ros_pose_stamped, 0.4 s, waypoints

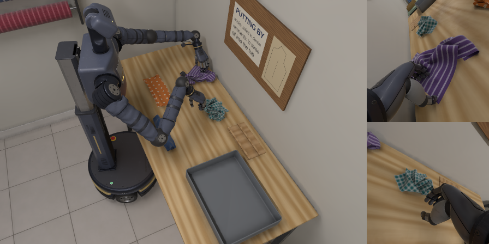R 519 -75 121, -10 0 -99, 99 1 -10, 26, tips 15 26 125, 21 68 125, 4 67 125, -13 68 122, -28 69 109. L 611 362 15, 0 -1 -100, -37 93 -1, 59, tips 15 -10 124, 21 -84 125, 4 -84 125, -12 -83 122, -27 -84 109. Base. Camera 301 -1175 1414, 8 60 -79, 99 -12 1
right_pose: {position: {x: 0.5195, y: -0.0746, z: 0.1213}, orientation: {x: -0.704, y: -0.709, z: 0.036, w: 0.035}}
right_gripper: {position: 0.0263}
right_thumb: {thumb_x: 0.0152, thumb_y: 0.0260, thumb_z: 0.1246}
right_index: {index_x: 0.0210, index_y: 0.0676, index_z: 0.1253}
right_middle: {middle_x: 0.0039, middle_y: 0.0670, middle_z: 0.1250}
right_ring: {ring_x: -0.0125, ring_y: 0.0678, ring_z: 0.1215}
right_little: {little_x: -0.0277, little_y: 0.0694, little_z: 0.1095}
left_pose: {position: {x: 0.6113, y: 0.3621, z: 0.0147}, orientation: {x: 0.188, y: -0.982, z: 0.003, w: 0.000}}
left_gripper: {position: 0.0586}
left_thumb: {thumb_x: 0.0150, thumb_y: -0.0105, thumb_z: 0.1243}
left_index: {index_x: 0.0212, index_y: -0.0841, index_z: 0.1254}
left_middle: {middle_x: 0.0041, middle_y: -0.0841, middle_z: 0.1251}
left_ring: {ring_x: -0.0125, ring_y: -0.0831, ring_z: 0.1216}
left_little: {little_x: -0.0273, little_y: -0.0844, little_z: 0.1095}
base: {forward: 0.0000, left: 0.0000, turn_left: 0.000}

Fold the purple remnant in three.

right_pose: {position: {x: 0.5201, y: -0.0742, z: 0.1211}, orientation: {x: -0.704, y: -0.709, z: 0.037, w: 0.035}}
right_gripper: {position: 0.0266}
right_thumb: {thumb_x: 0.0150, thumb_y: 0.0257, thumb_z: 0.1244}
right_index: {index_x: 0.0208, index_y: 0.0679, index_z: 0.1251}
right_middle: {middle_x: 0.0038, middle_y: 0.0670, middle_z: 0.1250}
right_ring: {ring_x: -0.0125, ring_y: 0.0675, ring_z: 0.1212}
right_little: {little_x: -0.0276, little_y: 0.0693, little_z: 0.1096}
left_pose: {position: {x: 0.6111, y: 0.3607, z: 0.0114}, orientation: {x: 0.188, y: -0.982, z: -0.001, w: 0.003}}
left_gripper: {position: 0.0316}
left_thumb: {thumb_x: 0.0159, thumb_y: -0.0313, thumb_z: 0.1213}
left_index: {index_x: 0.0207, index_y: -0.0741, index_z: 0.1244}
left_middle: {middle_x: 0.0041, middle_y: -0.0776, middle_z: 0.1239}
left_ring: {ring_x: -0.0125, ring_y: -0.0777, ring_z: 0.1216}
left_little: {little_x: -0.0273, little_y: -0.0793, little_z: 0.1095}
base: {forward: 0.0001, left: 0.0000, turn_left: 0.000}
